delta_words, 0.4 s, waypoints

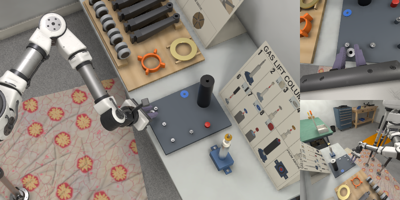R -13 1640 795, 56 69 45, 62 0 -78, 23. Base. Camera 1682, -1 89 46, 100 1 0

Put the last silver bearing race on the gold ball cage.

R right 71 up 119 near 50 cw 15 close 23 B500500500
